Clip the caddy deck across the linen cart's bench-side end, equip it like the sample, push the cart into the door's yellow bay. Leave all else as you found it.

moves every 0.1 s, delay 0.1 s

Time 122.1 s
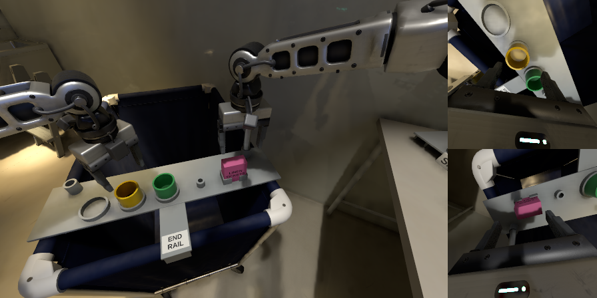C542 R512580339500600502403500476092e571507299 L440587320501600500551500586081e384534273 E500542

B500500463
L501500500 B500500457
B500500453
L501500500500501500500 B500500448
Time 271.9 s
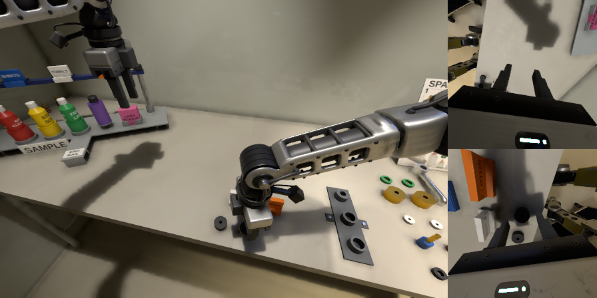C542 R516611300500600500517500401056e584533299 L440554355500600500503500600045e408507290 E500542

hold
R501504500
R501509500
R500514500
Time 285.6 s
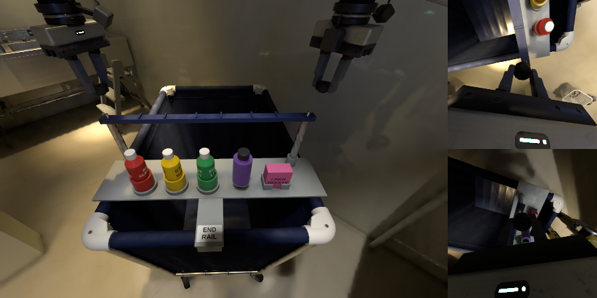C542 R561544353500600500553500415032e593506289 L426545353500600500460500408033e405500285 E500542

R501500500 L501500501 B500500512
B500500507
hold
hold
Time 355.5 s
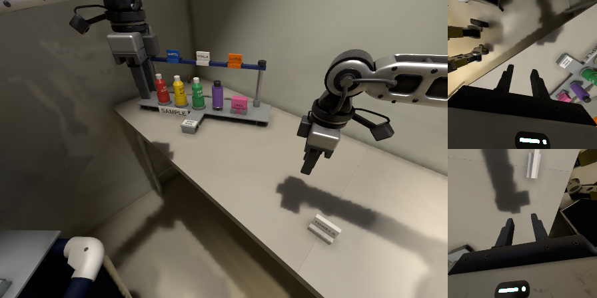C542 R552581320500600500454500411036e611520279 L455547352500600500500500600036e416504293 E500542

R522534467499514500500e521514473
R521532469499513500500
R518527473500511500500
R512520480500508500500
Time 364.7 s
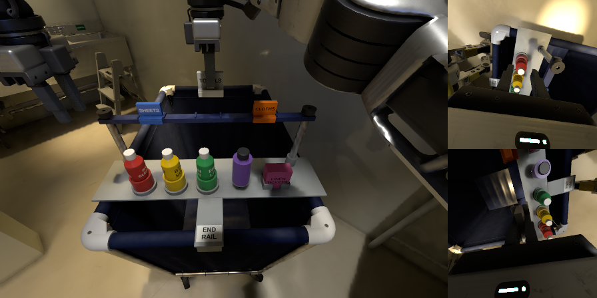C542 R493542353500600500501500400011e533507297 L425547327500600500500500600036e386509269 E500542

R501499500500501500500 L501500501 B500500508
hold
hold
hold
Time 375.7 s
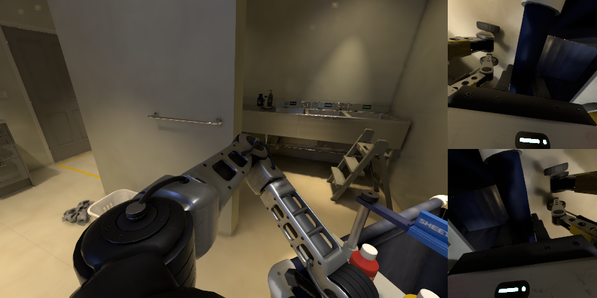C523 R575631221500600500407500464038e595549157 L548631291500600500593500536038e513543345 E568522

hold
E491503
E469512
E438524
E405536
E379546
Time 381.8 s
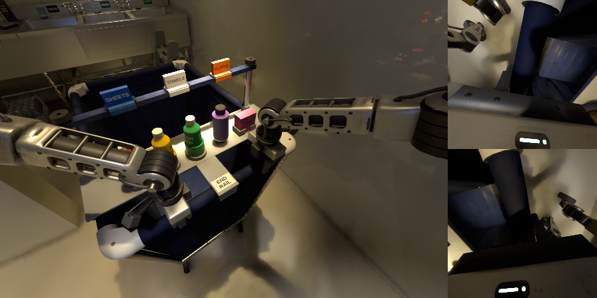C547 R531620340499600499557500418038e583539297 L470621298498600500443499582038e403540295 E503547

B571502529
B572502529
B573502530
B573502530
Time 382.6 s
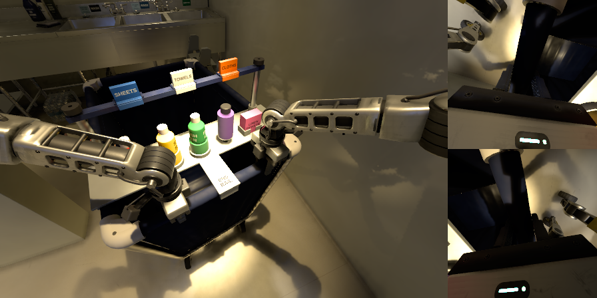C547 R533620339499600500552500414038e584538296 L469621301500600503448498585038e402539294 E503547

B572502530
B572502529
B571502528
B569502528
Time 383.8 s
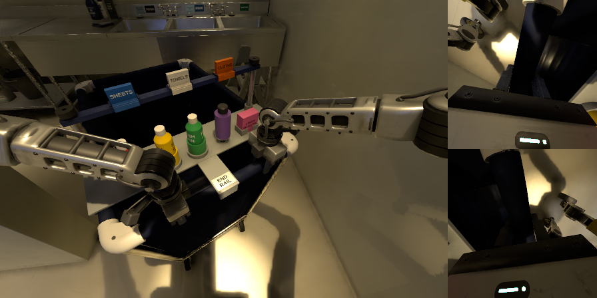C547 R532620340500600500555500417038e583538297 L469620299500600503445498583038e402539294 E503547

B544501518
R498500499 B541501517
B537500515
B533500513
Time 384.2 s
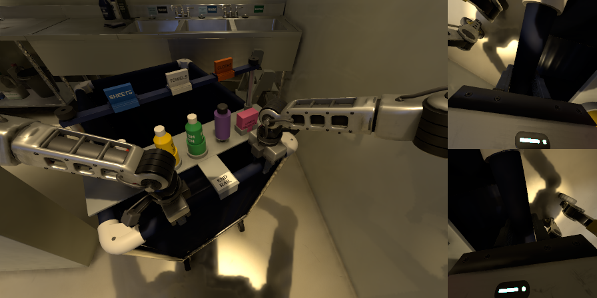C548 R532620340500600500556500417038e583538297 L470620299500600503444498583038e402539294 E503547

B529500511
B525500510
B521500508
B516500507
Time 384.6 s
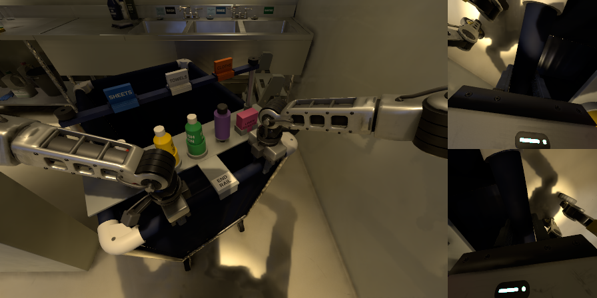C548 R532620340500600500556500417038e583538297 L469620299500600503444498583038e402539294 E503547

B511500505
B507500503
hold
hold
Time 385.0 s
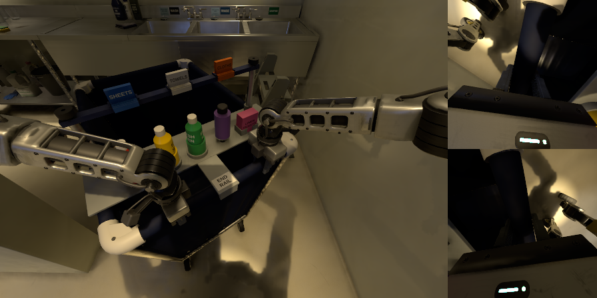C548 R532620340500600500556500417038e583538297 L469620299500600503444498583038e402539294 E503547

hold
R500500499500500500500 L500500499500500500500 B501500500
B504500502
B507500504
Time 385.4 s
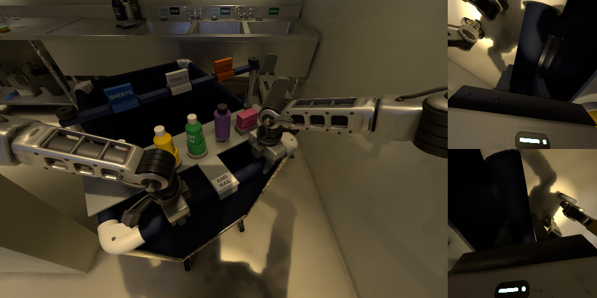C547 R532620340500600500556500417038e583538297 L470621299500600503444498583038e403539294 E503547

B511500505
B514500506
B517500509
B521500511
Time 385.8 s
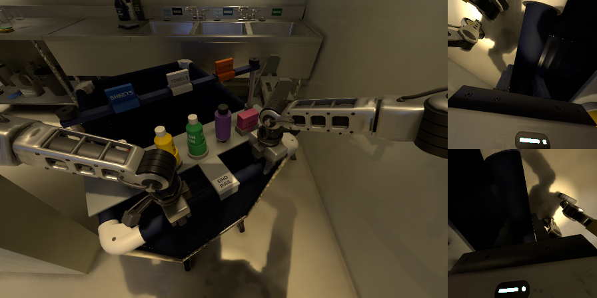C547 R532620340500600500555500417038e583538298 L470621299500600503444498583038e403539295 E503547

L498500500 B524500512
B527501514
B531501515
B534501517
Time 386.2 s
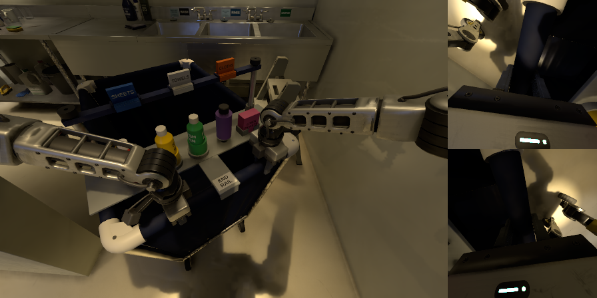C547 R533620340500600500555500416038e584538297 L470621300500600503445498584038e403539295 E503547

B537501519
B540501520
R493500503 B543500521
B545501523
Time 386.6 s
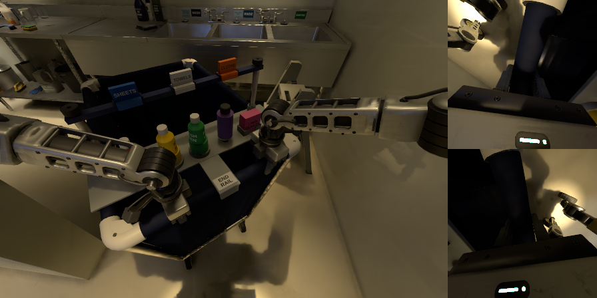C547 R533620340500600500553500415038e584538297 L470621301500600503447497585038e402539295 E503547

B548501525
B551501526
L498500491 B554501527
B556502528
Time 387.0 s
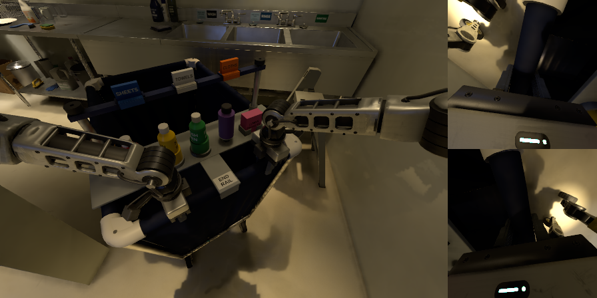C547 R534620340500600500552500414038e585538296 L469621302500600504448497586038e402539294 E503547

B558502530
B560502531
B562502531
B564502532
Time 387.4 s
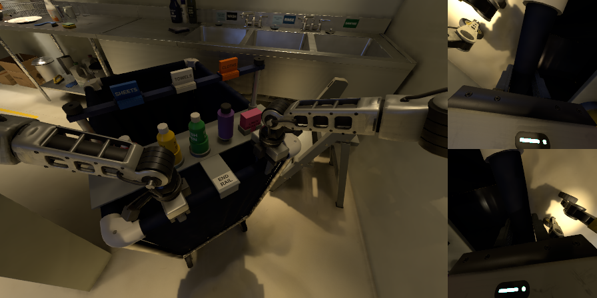C547 R533620340500600500552500415038e584538296 L469621301501600504448497585038e402539294 E503547

B566502533
B568502533
B569502534
B570502535
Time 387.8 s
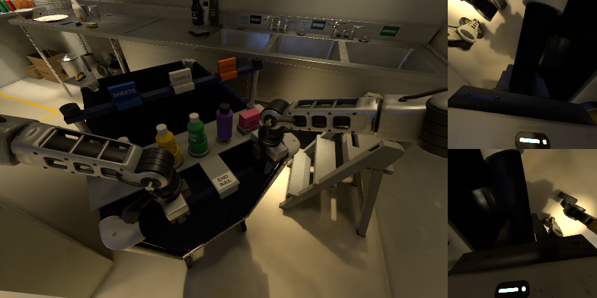C547 R533620340500600500554500416038e584538297 L469621301500600504446497584038e402539294 E503547

B572502536
B573502536
B573503536
B574503537
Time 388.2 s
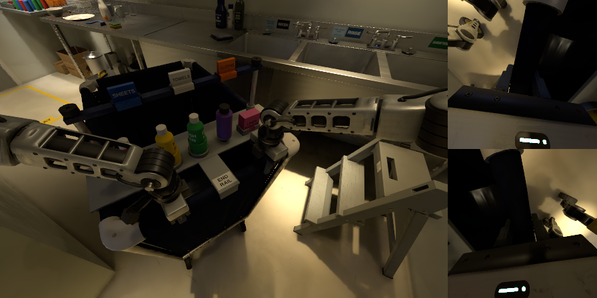C547 R533620340500600500554500416038e584538297 L469621301500600504446497584038e402539294 E503547

B575503538
B575502538
B575502537
B575503537
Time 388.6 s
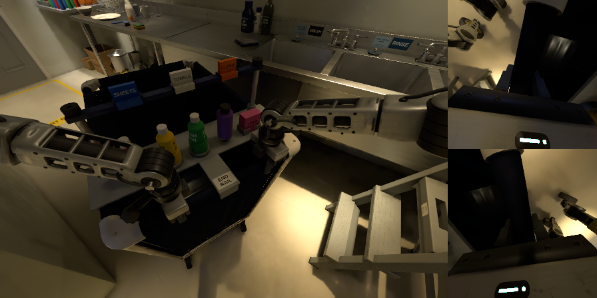C547 R533620340500600500553500415038e584538296 L469621301501600504447497585038e402539294 E503547

B575503538
B574503538
B574503537
B574503537
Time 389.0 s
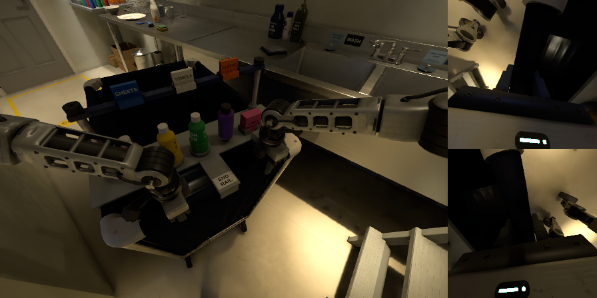C548 R534620340500600500552500415038e584538296 L469621302501600504448497585038e402539294 E503547

B573502537
B571502536
B570502535
B569502535
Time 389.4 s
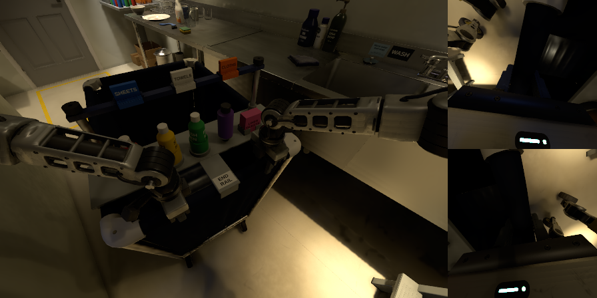C548 R533620340500600500553500415038e584538296 L469620301501600504447497585038e402539294 E503547

B568502534
B567502533
B565502532
B563502531
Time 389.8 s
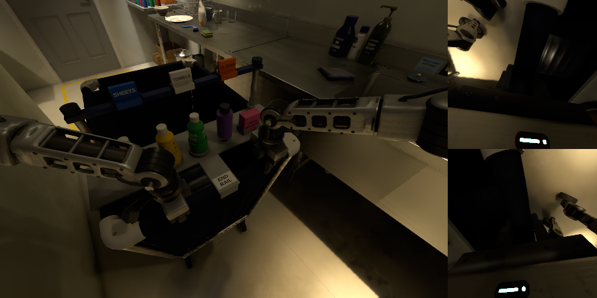C548 R533620340500600500553500415038e584538297 L469620301501600504447497584038e402539294 E503547

B561502530
B559501529
B556501528
B554501527
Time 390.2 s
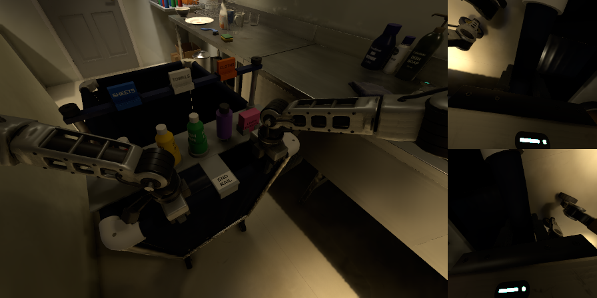C548 R533620340500600500554500416038e584538297 L469620301501600504446497584038e402539294 E503547

B552502526
B549502525
B546501523
B543500522
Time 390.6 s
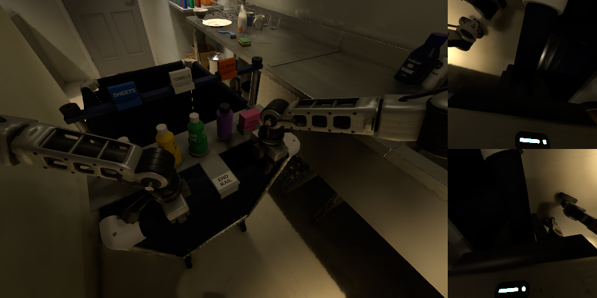C548 R533620340500600500553500415038e584538296 L469620301501600504447497584038e402539294 E503547

B540501521
B538501519
R494500501 B535501517
B531500516
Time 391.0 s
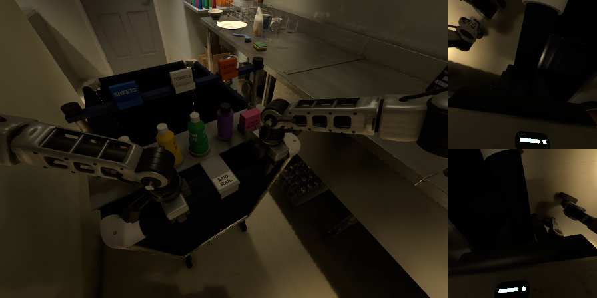C548 R533620340500600500553500415038e584538296 L469620301501600504447497585038e402539294 E503547

L500500491 B528500514
B525500512
B521500511
B518500509
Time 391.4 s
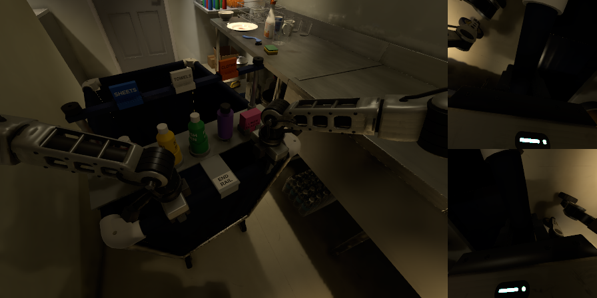C548 R533620340500600500553501415038e584538296 L470620301501600504447497585038e402539294 E503547

B515500507
B511500506
B507500504
B504500502
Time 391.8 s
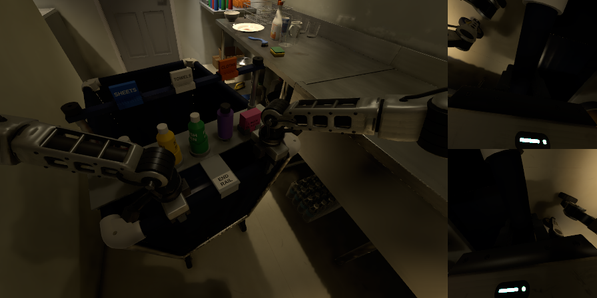C548 R533620340500600500553501415038e584538296 L470620301501600504447497585038e402539294 E503547

hold
hold
R496499495500498500500 L499500490498498501500
R499499489500500500500 L499500488498500501500
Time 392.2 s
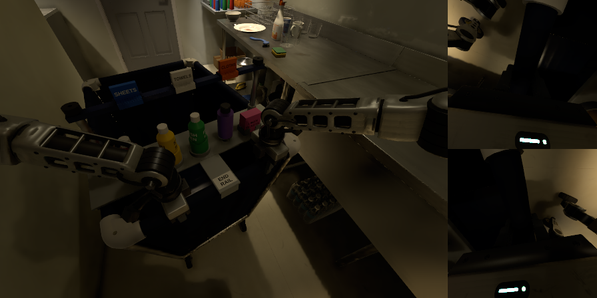C548 R533620340500600501553501415038e584538296 L470620301501600504447497585038e402539294 E503547

R504499479499504500500 L500500487498503501500
R508499472499507500500 L500500489498507501500
R512499468499511500500 L499500493499511500500
R514499466498514500500 L498500500500514500500
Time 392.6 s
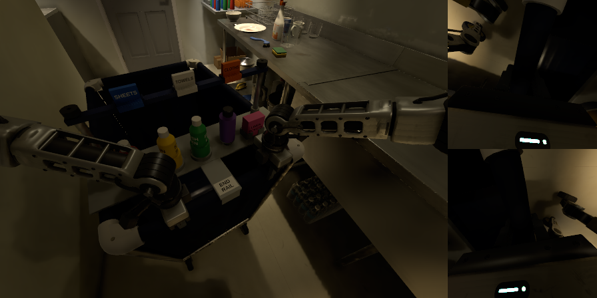C548 R535620333500600502550501413038e589537294 L470620296500600503450498587038e403540294 E503547

R517499466498516500500 L498500508500516500500
R518499468498516500500 L499499512500516500500
R516499475497514499500 L501499514501513499500
R513499482497510499500 L502499512501509499500
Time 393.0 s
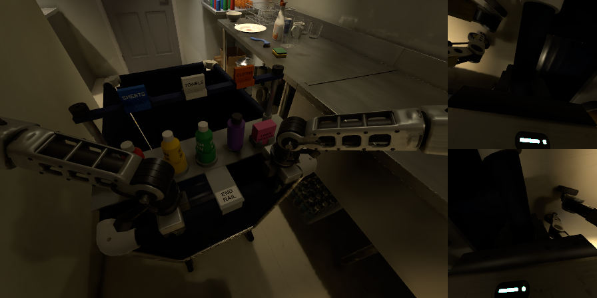C547 R539620322498600503537503407038e598536290 L470621294500600502464499593039e403539294 E503547

hold
R502499496 L500499499
R498499501
R496499503
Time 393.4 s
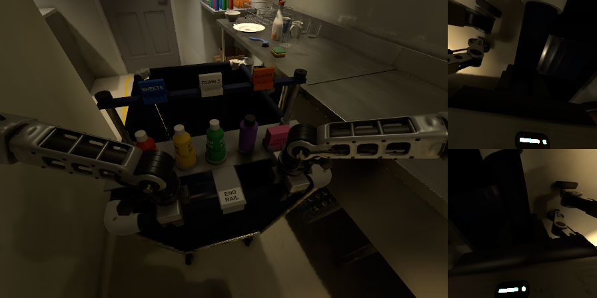C548 R542621317499600502524502403038e601536287 L470621299501600503476497597038e402538294 E503547

L498499488
R497499502 L498499491 B501500501
B506500503
B515500507
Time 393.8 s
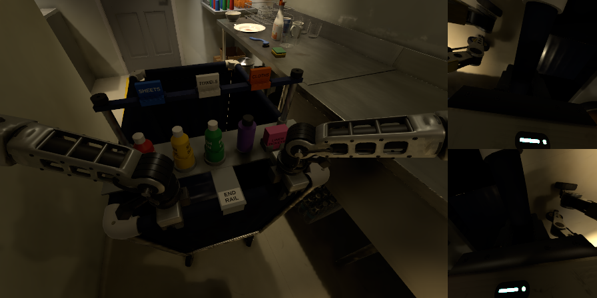C547 R541621318499600502528502404038e601536287 L470621297501600503472497596038e402538294 E503547

B524501510
B533501514
L497499508 B541501518
B548501521
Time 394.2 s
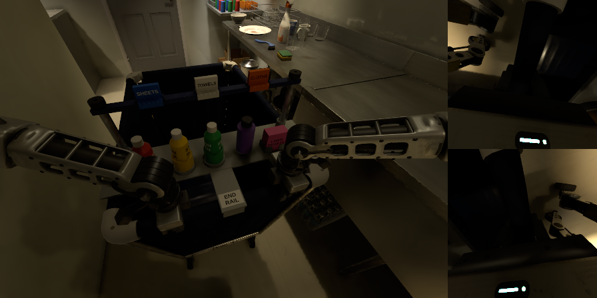C547 R541621317499600502528502404038e601536288 L470621296501600503471497596038e402539295 E503547

B554501524
R496499505 B559501527
B563502529
B566502530
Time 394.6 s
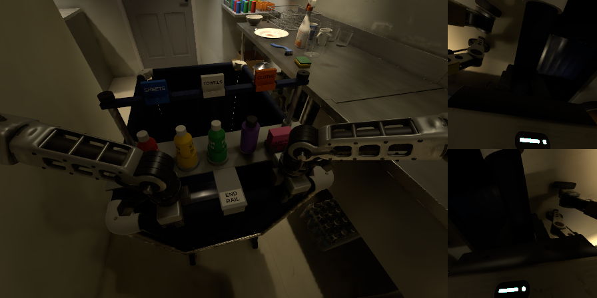C547 R542621315500600501524501403038e602536287 L470621299502600503477497597038e402538295 E503547

L495499489 B567502531
B568502531
R492498508500494501500 B567502531
B566502530
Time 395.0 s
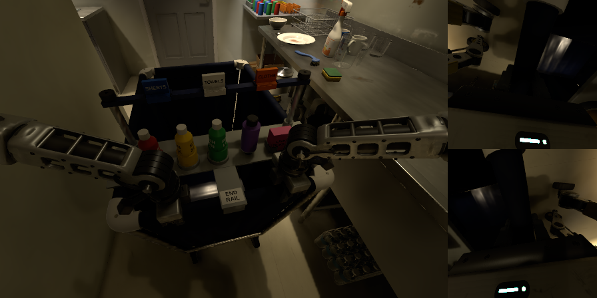C548 R542621316500600500525500403038e601536287 L470621299503600504477496597038e402538294 E503547

B562502528
R496498502 B558502525
B553501523
B547500520
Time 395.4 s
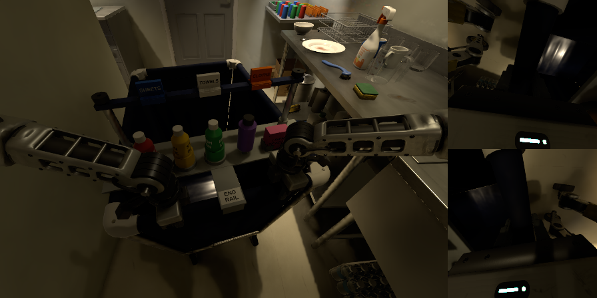C548 R541621317500600500529500404038e600536287 L470621298502600504472497596038e402538294 E503547

B539500517
R501498499 B531500514
L500499498 B523500510
B515500506
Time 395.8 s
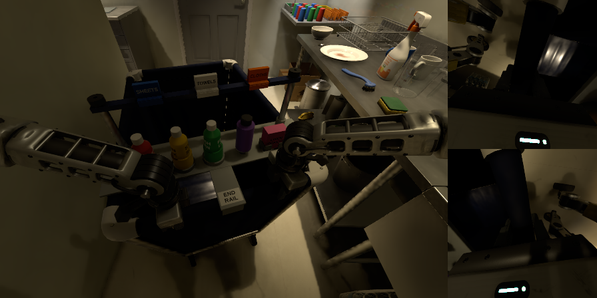C548 R541621318499600500530500405038e600536288 L470621296501600503470497595038e402538294 E503547

hold
hold
hold
hold
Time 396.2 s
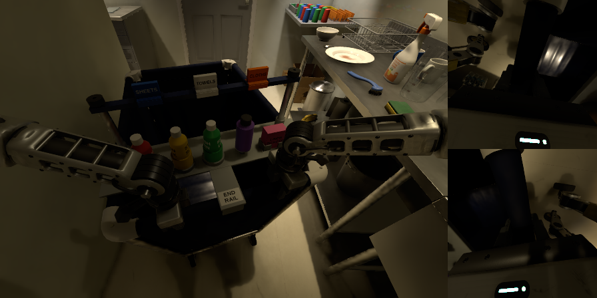C548 R541621318499600500530500405038e600536288 L470621296501600503470497595038e402539294 E503547

hold
hold
R500500496 L499500500500501500500
R501500492500503500500 L499500500500503500500
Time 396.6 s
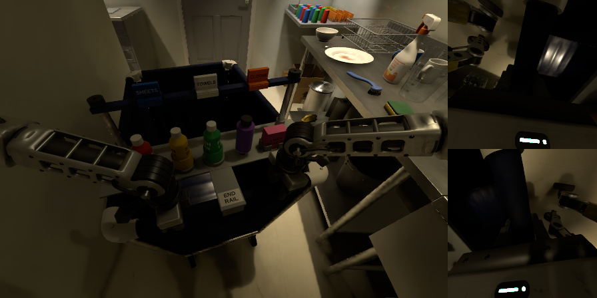C547 R541621318499600500530500405038e600536288 L470621296501600503470497595038e402539294 E503547

R501500483500507500500 L497500500500507500500
R502500475500510500500 L495500501500510500500
R503500470499513500500 L494500506500513500500
R504500468498515500500 L495500512501516500500
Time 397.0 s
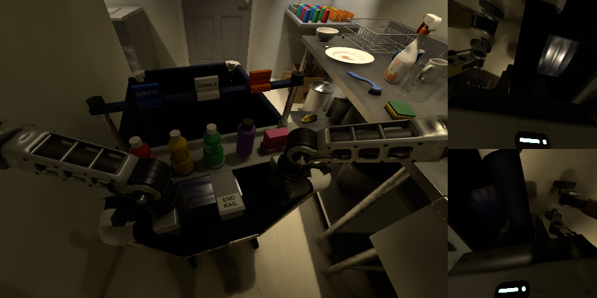C547 R540621312499600502525502403038e602536287 L469621293501600502475498597038e402539294 E503547

R505499468498517499500 L496500517501517500500
R505499469498517499500 L498500519501517500500
R504499470497516499500 L499500519501516500500
R503499472497514499500 L500500517502514500500
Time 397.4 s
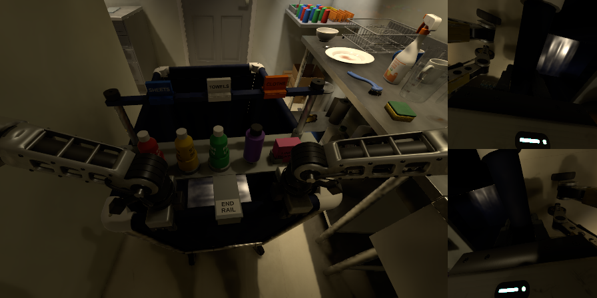C548 R541621303499600503506503400038e605538284 L467621297501600501494499600039e400537292 E503547

R500499476497511500500 L499500514502511500500
R498499482497508500500 L498500510501508499500
R497499488497504501500 L497500505501505499500
R497499494498500501500 L496500500
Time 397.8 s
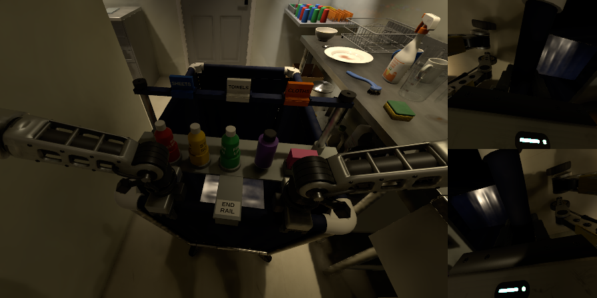C548 R540621294500600503486503401038e606540282 L467621304502600502514498599038e401535294 E503547

L495500495500497500500
hold
hold
R499499502498496501500 L496499496
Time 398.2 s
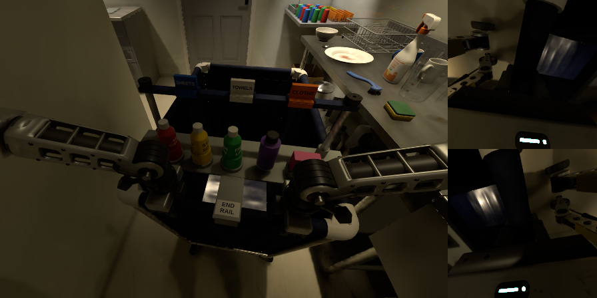C547 R540621293500600502484502401037e606540282 L467621305502600502515497599038e401535294 E503547

hold
hold
hold
B502500500
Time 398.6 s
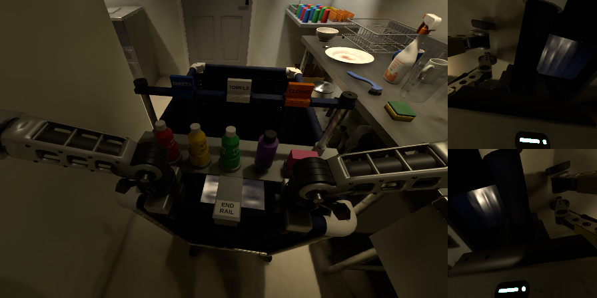C547 R540621294500600502487502401037e606540282 L466621304502600502513497599038e400535293 E503547

B506500500
B510500500
B513500500
B517500501
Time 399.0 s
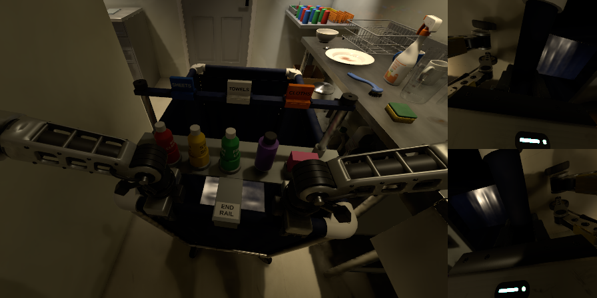C547 R540621293500600502487502401037e606540282 L466621303502600502513497599038e400535293 E503547

B520500501
B524500502
B527500502
B530500502
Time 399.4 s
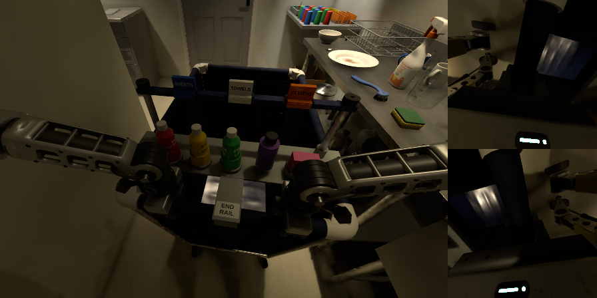C547 R540621293500600502485502401038e606540281 L467621304502600502515497599038e401535292 E503547

B533500502
B536500503
B539500503
B542500503
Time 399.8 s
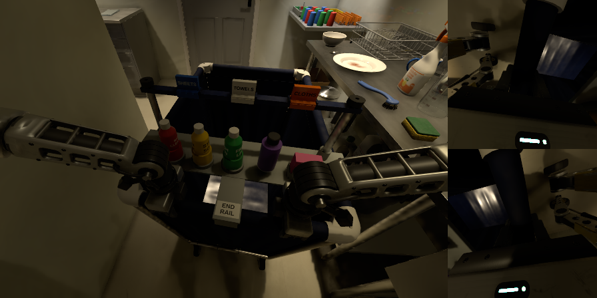C547 R540621292500600502482502402038e607540280 L467621305503600502518497598038e401535292 E503547

R499499508 B545500503
B547501503
B550501503
B553500504
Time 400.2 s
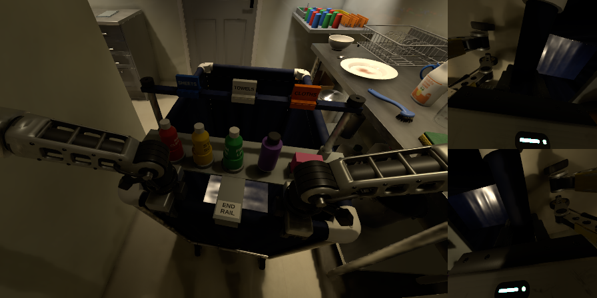C547 R540621292500600502483502402038e607540282 L467621305503600502518497598038e401535294 E503547

B555500504
B558500504
B560500503
B562500504
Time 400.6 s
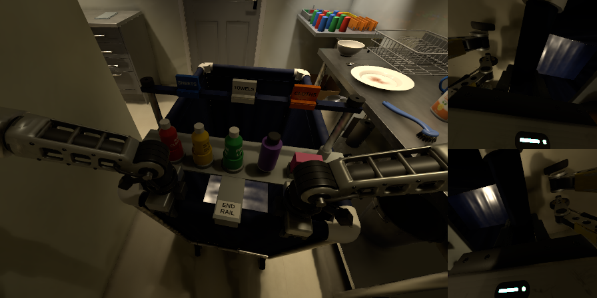C547 R540621292500600502483502402038e607540278 L467621305503600502517497598038e401535291 E503547

B564501504
B566501504
B567500504
B568500504
